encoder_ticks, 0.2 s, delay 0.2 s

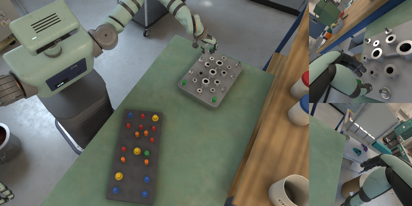R joints 155 95 -93 103 -123 116 -169, 508 -324 335, 0 0 -100, 98 -21 0, 81, tips 13 -10 103, 18 89 104, 3 90 105. L joints 77 126 -71 108 94 -69 91, 451 610 94, 0 4 -100, -57 -82 -3, 24, tips 12 -21 104, 20 -59 105, 6 -58 105. Torso joints 102. Base. Camera 845 -125 908, -37 35 -86, 68 74 1
3815,3126,985,3222,650,3369,126,81,13,-10,103,18,89,104,3,90,105,2920,3485,1243,3272,3113,1260,3081,24,12,-21,104,20,-59,105,6,-58,105,102,0,0,2048

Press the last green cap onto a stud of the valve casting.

3818,3126,985,3221,649,3373,123,81,13,-10,103,18,89,104,3,90,105,2947,3418,1323,3398,3121,1128,3209,25,12,-20,104,20,-58,105,6,-58,105,101,0,0,2048
